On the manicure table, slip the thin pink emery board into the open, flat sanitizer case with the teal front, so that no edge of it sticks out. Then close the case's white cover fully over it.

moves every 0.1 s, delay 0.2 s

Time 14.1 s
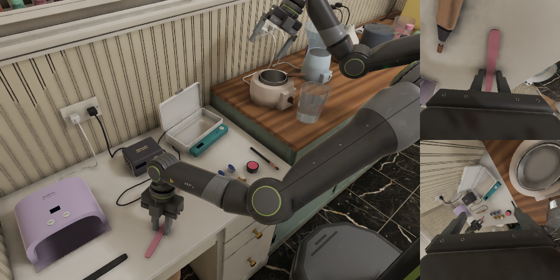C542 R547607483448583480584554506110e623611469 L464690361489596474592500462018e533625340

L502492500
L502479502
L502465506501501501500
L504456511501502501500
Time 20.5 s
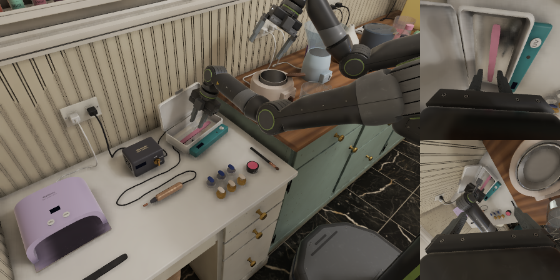C542 R547607483448583479584554506110e623611469 L486671466464593495573525437032e548625409

L493451507509501506500
L489456510508501506500
L483463516507501505500
L480474518506500504500
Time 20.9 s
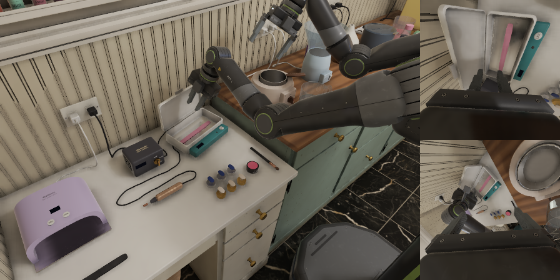C542 R547607483448583479584554506110e623611469 L482650470456590507570539440032e545623407

L482486516
L489494510501500501500
L497497504501501501500
hold
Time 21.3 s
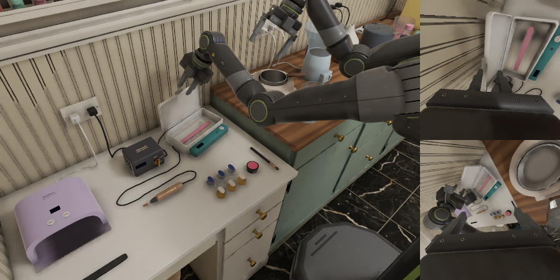C542 R547607483448583480584554506110e623611469 L474641477452587513568546443032e541614412

hold
hold
hold
hold
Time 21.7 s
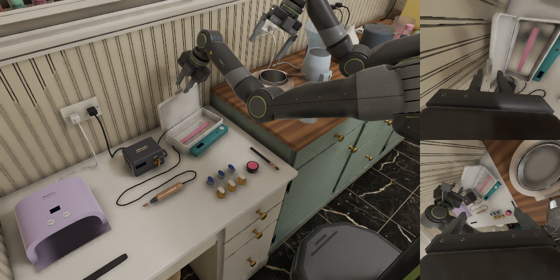C542 R547607483448583479584554506110e623611469 L473641477452586514567547443032e541614412

L501500500
hold
L502499500
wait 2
L498508502
